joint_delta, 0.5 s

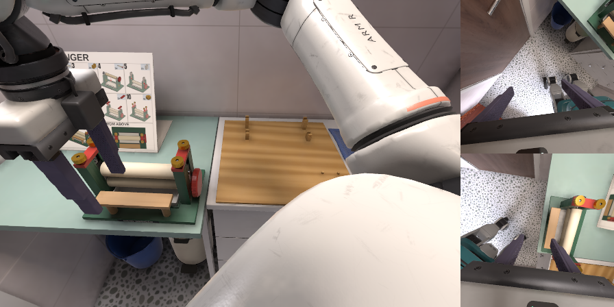R joints 120 26 -101 98 -63 89 30, 424 -83 1067, 0 0 -100, 64 -77 0, 71. L joints -12 129 43 110 135 -98 42, 335 286 1176, 0 0 -100, 0 -100 0, 128. Torso joints 357. Base. Head -48 42. Camera 126 -62 1333, 50 -55 -67, -74 -67 0

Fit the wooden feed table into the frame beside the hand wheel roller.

R514489516521518501535518 B500500500
